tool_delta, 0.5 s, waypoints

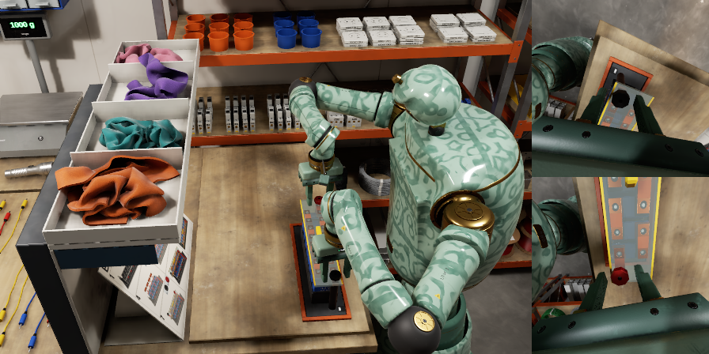R 134 929 1103, 0 100 0, -97 0 -23, 45. L 151 928 825, 0 100 0, -97 0 -23, 45. Base. Camera 1077, -1 61 79, 100 2 0

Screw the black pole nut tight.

R498500485 L501503485500500500500 B500500500
